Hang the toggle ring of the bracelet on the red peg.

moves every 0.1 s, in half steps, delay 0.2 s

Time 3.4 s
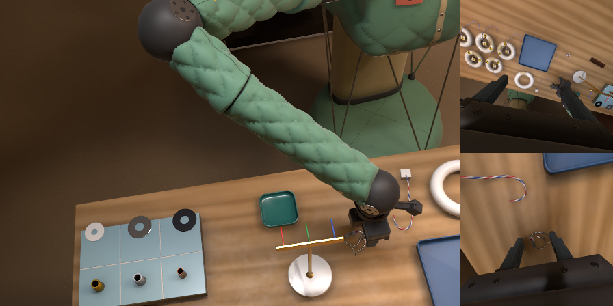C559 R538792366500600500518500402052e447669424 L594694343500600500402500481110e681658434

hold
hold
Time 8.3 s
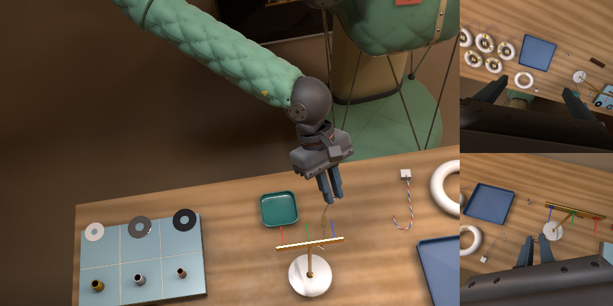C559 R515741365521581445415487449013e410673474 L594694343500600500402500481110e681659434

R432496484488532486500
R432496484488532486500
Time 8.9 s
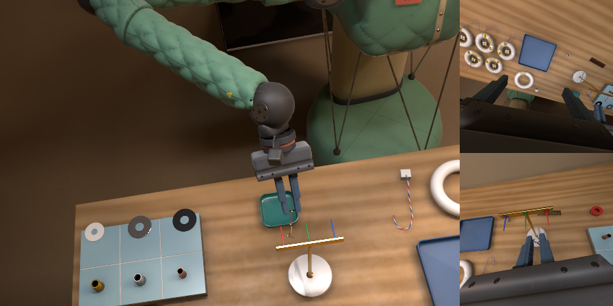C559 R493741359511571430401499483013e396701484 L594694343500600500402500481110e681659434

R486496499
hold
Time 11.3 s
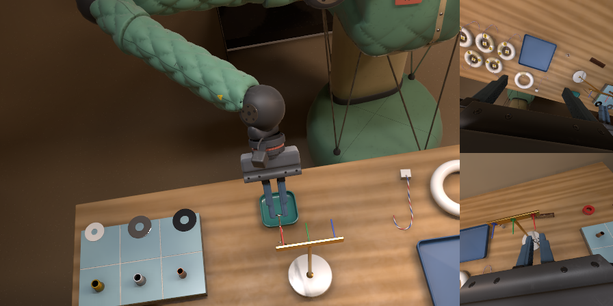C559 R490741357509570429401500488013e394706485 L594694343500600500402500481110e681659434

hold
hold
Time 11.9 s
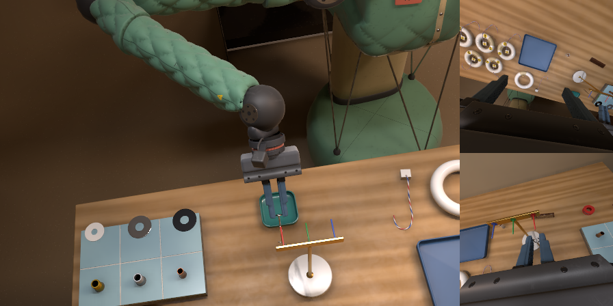C559 R490741357509570429401500488013e394706485 L594694343500600500402500481110e681659434

hold
hold
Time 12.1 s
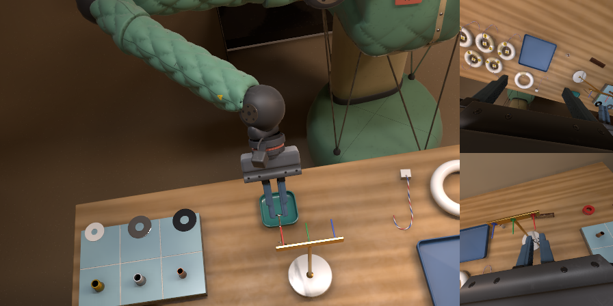C559 R490741357509570429401500488013e394706485 L594694343500600500402500481110e681659434

hold
hold
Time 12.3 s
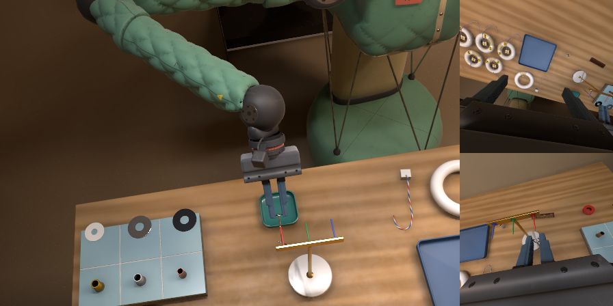C559 R490741357509570429401500488013e394706485 L594694343500600500402500481110e681659434

hold
hold
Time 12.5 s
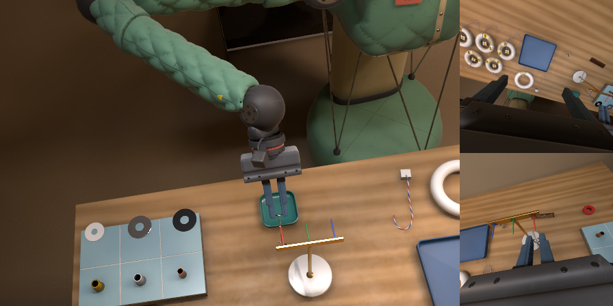C559 R490741357509570429401500488013e394706485 L594694343500600500402500481110e681659434

hold
hold
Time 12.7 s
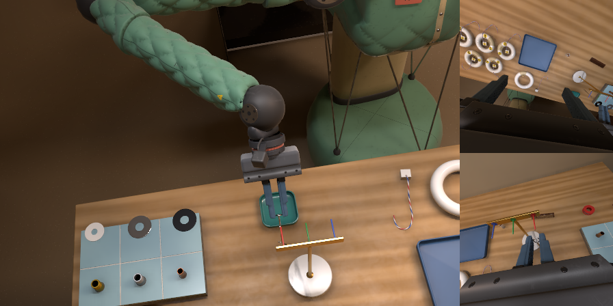C559 R490741357509570429401500488013e394706485 L594694343500600500402500481110e681659434

hold
hold
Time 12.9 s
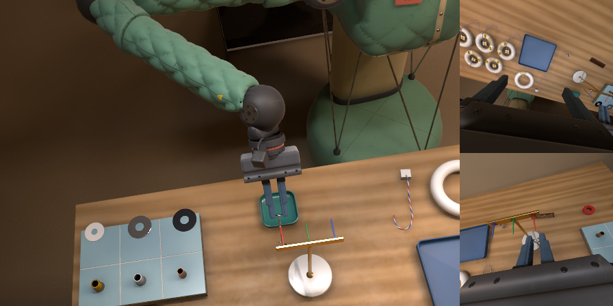C559 R490741357509570429401500488013e394706485 L594694343500600500402500481110e681659434

hold
hold
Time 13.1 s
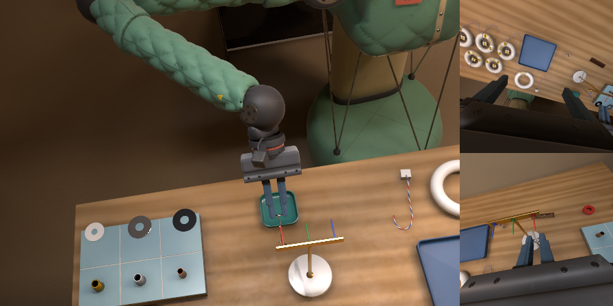C559 R490741357509570429401500488013e394706485 L594694343500600500402500481110e681659434

hold
hold
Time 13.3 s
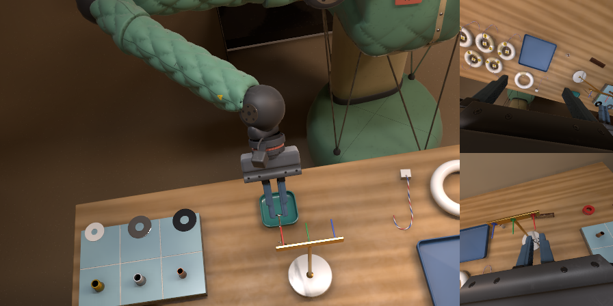C559 R490741357509570429401500488013e394706485 L594694343500600500402500481110e681659434

hold
hold
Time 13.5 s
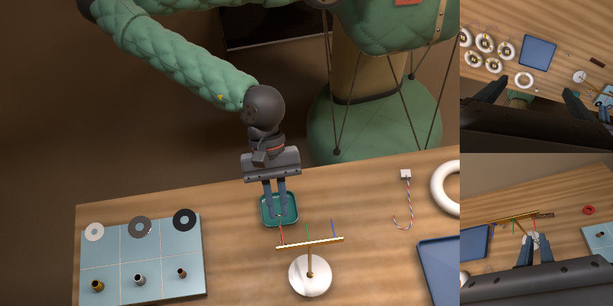C559 R490741357509570429401500488013e394706485 L594694343500600500402500481110e681659434

hold
hold
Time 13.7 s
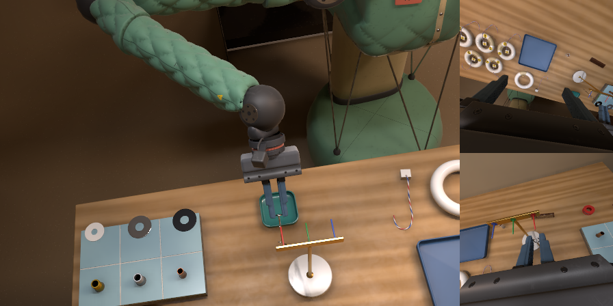C559 R490741357509570429401500488013e394706485 L594694343500600500402500481110e681659434

hold
hold
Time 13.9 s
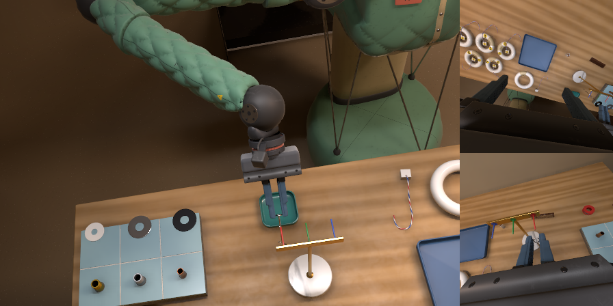C559 R490741357509570429401500488013e394706485 L594694343500600500402500481110e681659434

hold
hold
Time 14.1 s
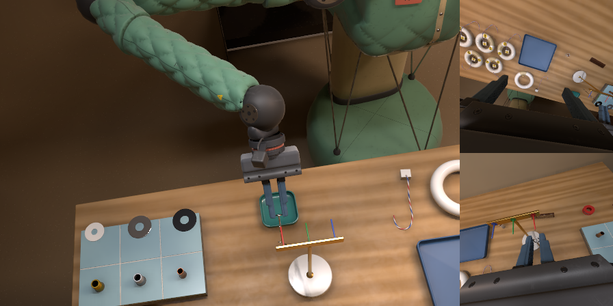C559 R490741357509570429401500488013e394706485 L594694343500600500402500481110e681659434

hold
hold
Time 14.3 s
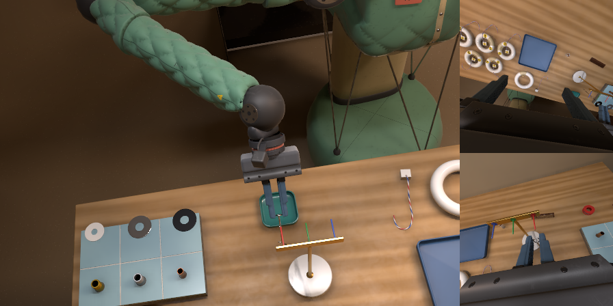C559 R490741357509570429401500488013e394706485 L594694343500600500402500481110e681659434

hold
R500498496
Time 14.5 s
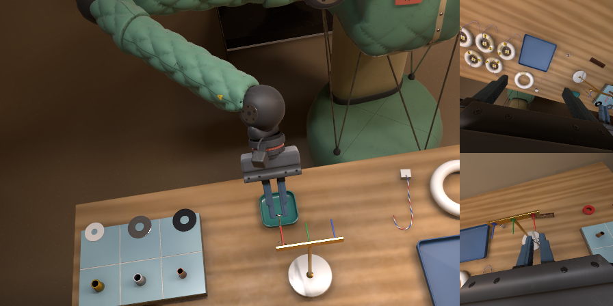C559 R490741357509570429401500488013e394706485 L594694343500600500402500481110e681659434

R502498487
R502498483
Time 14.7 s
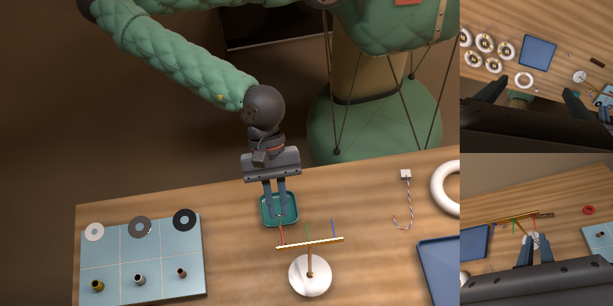C559 R490741357509570429401500488013e395705484 L594694343500600500402500481110e681659434

R503496480
R502498478
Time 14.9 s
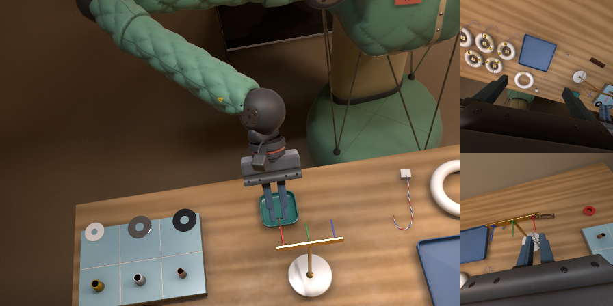C559 R490742355509570429401500488013e396702483 L594694343500600500402500481110e681659434

R503498480
R504498482
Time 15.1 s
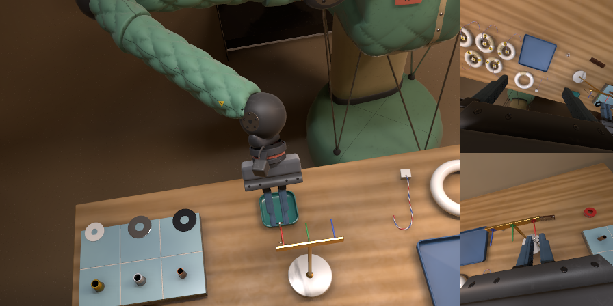C559 R490742353509570429401500488013e396700482 L594694343500600500402500481110e681659434

R504498482
R503498485
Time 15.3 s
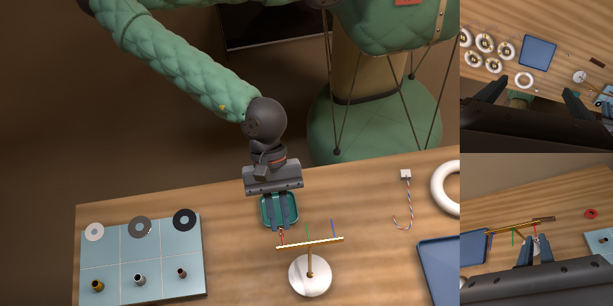C559 R490742350509570429401500488013e398697481 L594694343500600500402500481110e681659434

R502498487
R501498490
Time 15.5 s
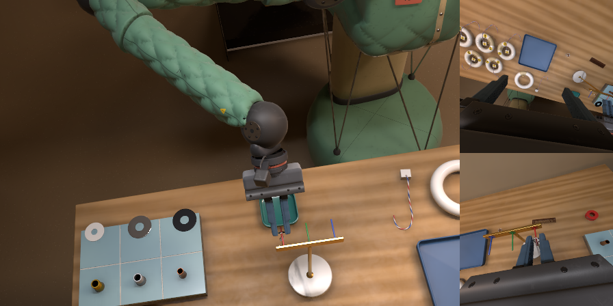C559 R491742348509570429401500488013e399694479 L594694343500600500402500481110e681659434

R502500495
R502498499
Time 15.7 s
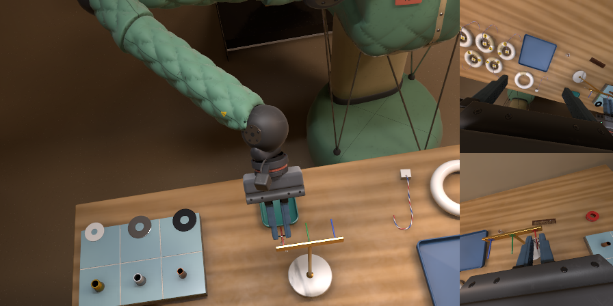C559 R491742346509570429401500488013e400692478 L594694343500600500402500481110e681659434

hold
R501496502
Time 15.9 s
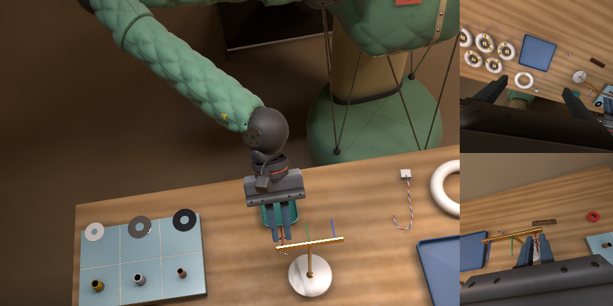C559 R491743346509570429401500488013e400691477 L594694343500600500402500481110e681659434

hold
hold
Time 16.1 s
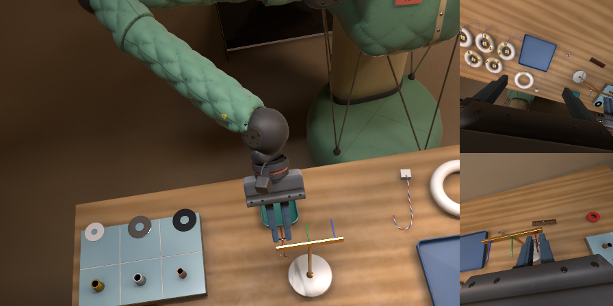C559 R491743346509570429401500488013e401691477 L594694343500600500402500481110e681659434

hold
hold
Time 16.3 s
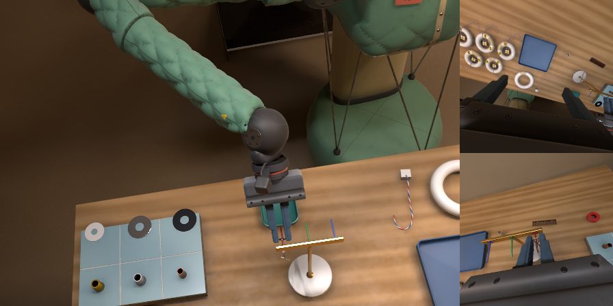C559 R491743345509570429401500488013e401691477 L594694343500600500402500481110e681659434

hold
hold
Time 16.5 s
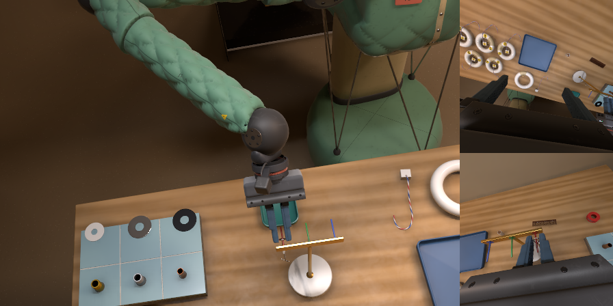C559 R491743345509570429401500488013e401691477 L594694343500600500402500481110e681659434

hold
hold
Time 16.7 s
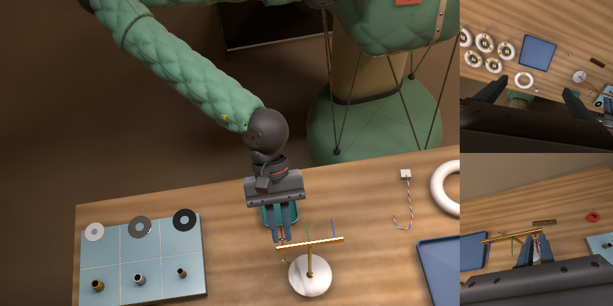C559 R491743345509570429401500488013e401691477 L594694343500600500402500481110e681659434

hold
R502496504500502500500
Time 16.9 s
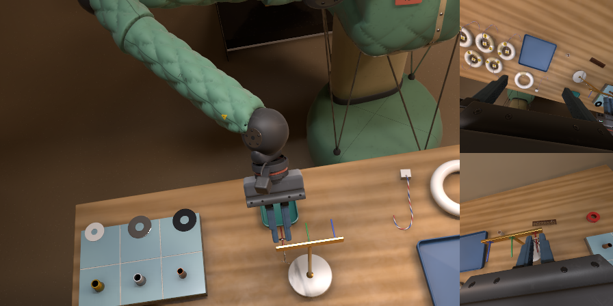C559 R491743345509570429401500488013e401691477 L594694343500600500402500481110e681659434

hold
hold
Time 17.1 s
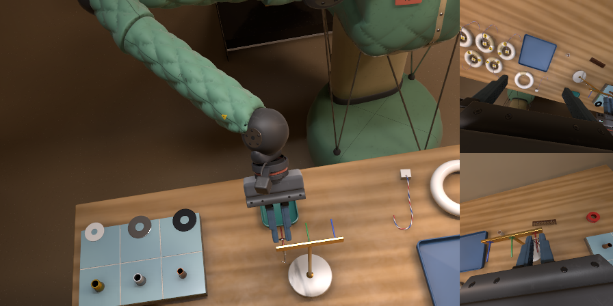C559 R491743345509570429401500488013e401691477 L594694343500600500402500481110e681659434

hold
hold
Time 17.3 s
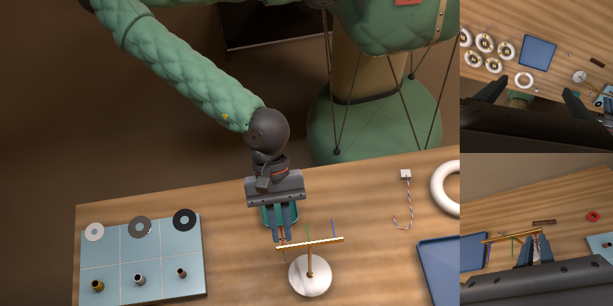C559 R491743345508570429401500488013e401691477 L594694343500600500402500481110e681659434

hold
hold
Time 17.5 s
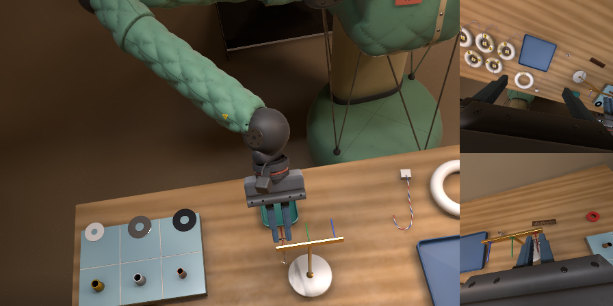C559 R491743345508570429401500488013e401691477 L594694343500600500402500481110e681659434

hold
hold
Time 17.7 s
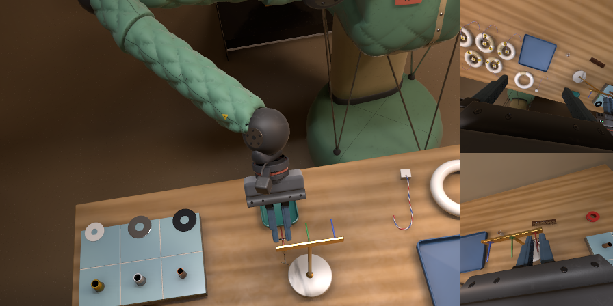C559 R491743345508570429401500488013e401691477 L594694343500600500402500481110e681659434

hold
hold
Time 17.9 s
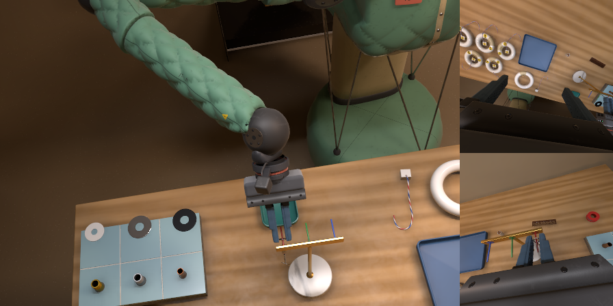C559 R491743345508570429401500488013e401691477 L594694343500600500402500481110e681659434

hold
hold
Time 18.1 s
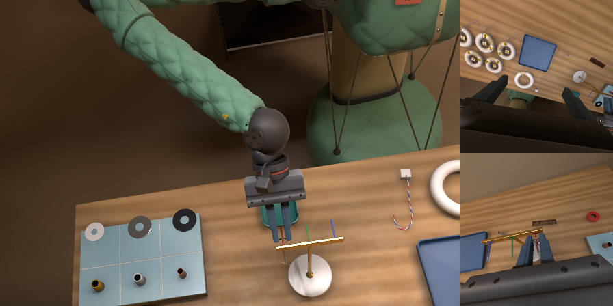C559 R491743345508570429401500488013e401691477 L594694343500600500402500481110e681659434

hold
hold
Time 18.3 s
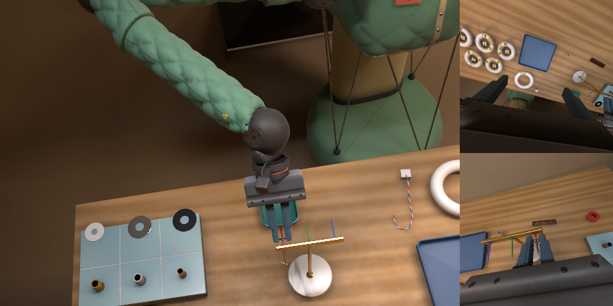C559 R491743345508570429401500488013e401691477 L594694343500600500402500481110e681659434

hold
hold
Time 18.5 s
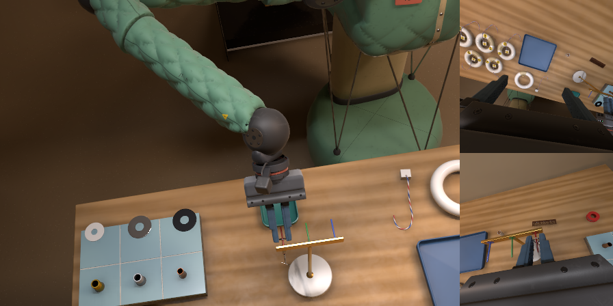C559 R491743345508570429401500488013e401691477 L594694343500600500402500481110e681659434

hold
R500496504500500500521
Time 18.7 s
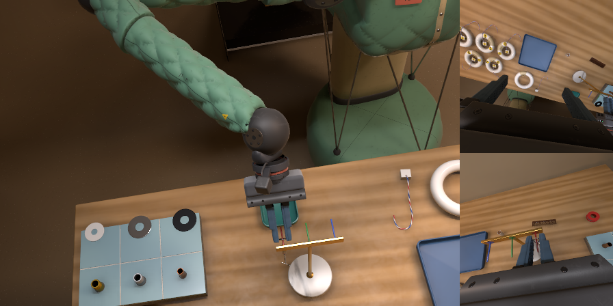C559 R491743345508570429401500488013e401691477 L594694343500600500402500481110e681659434

hold
hold
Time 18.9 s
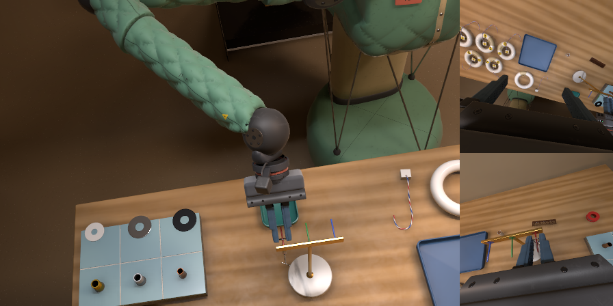C559 R491743345508570429401500488013e401691477 L594694343500600500402500481110e681659434

hold
hold
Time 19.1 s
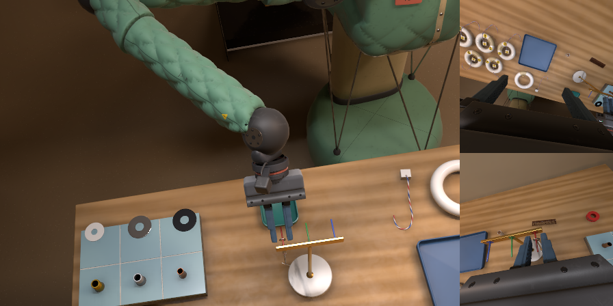C559 R491743346508570429401500488034e401691477 L594694343500600500402500481110e681659434

hold
R500494509
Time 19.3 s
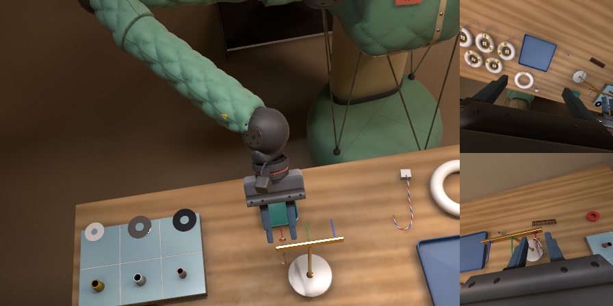C559 R491743346508570429401500488034e401691477 L594694343500600500402500481110e681659434

R499488523
R497478540
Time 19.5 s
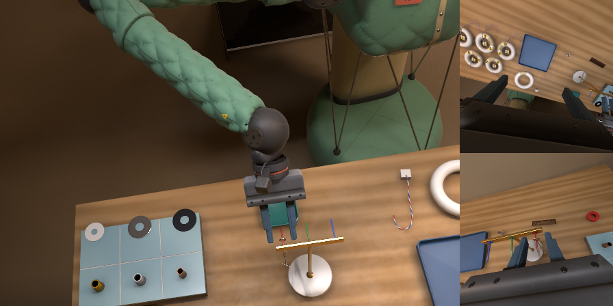C559 R491743346508570429401500488034e400691478 L594694343500600500402500481110e681659434

R494470556e472570524
R494464565e466622516
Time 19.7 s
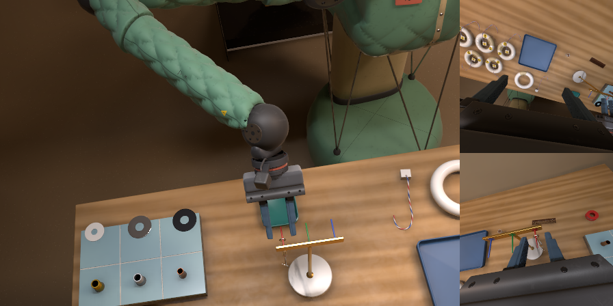C559 R490742348508570429401500488034e400693479 L594694343500600500402500481110e681659434

R492458566e471650502
R492454561
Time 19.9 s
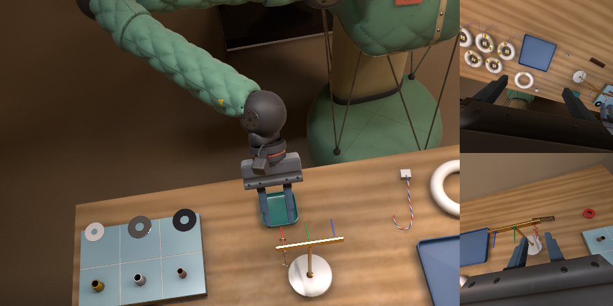C559 R490737356509570429401500488034e394709483 L594694343500600500402500481110e681659434

R495456557
R497460549
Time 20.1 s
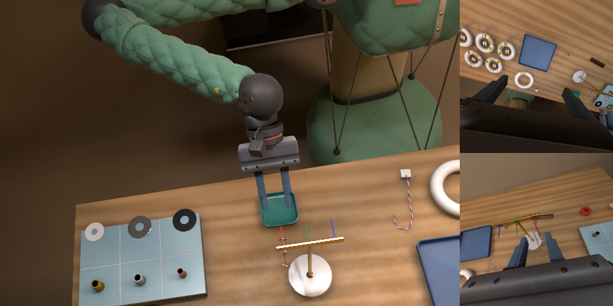C559 R489733363509570429401501488034e392726482 L594694343500600500402500481110e681659434

R499474532
R499488514
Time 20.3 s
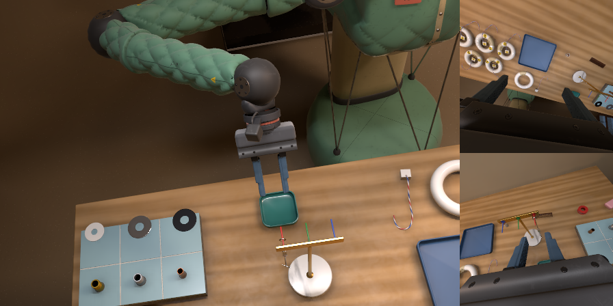C559 R488730366509570429401501488034e392732481 L594694343500600500402500481110e681659434

hold
hold
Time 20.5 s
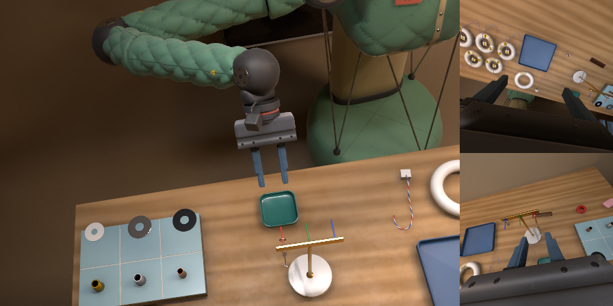C559 R488728369509570429401500488034e393738480 L594694343500600500402500481110e682659434

hold
hold
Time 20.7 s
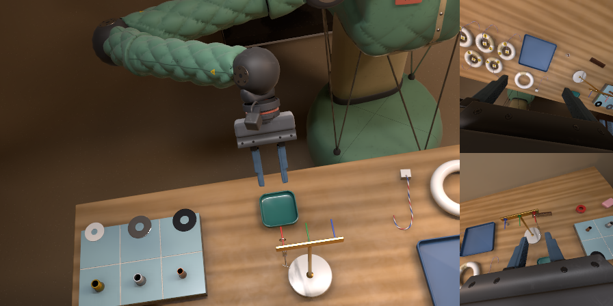C559 R488728369508570429401500488034e393738480 L594694343500600500402500481110e681659434

hold
R501496506
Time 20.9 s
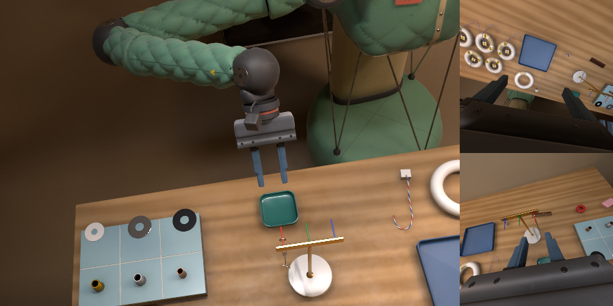C559 R488728369508570429401500488034e393738480 L594694343500600500402500481110e681659434

hold
hold
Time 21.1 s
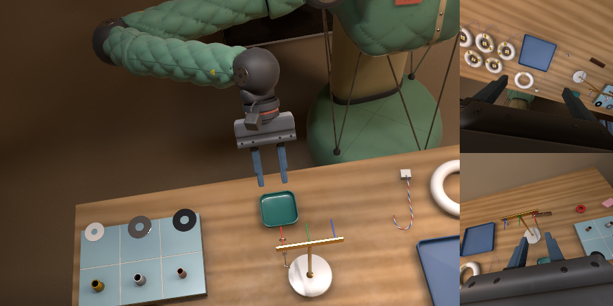C559 R488728369508570429401500488034e393738480 L594694343500600500402500481110e681659434

hold
hold
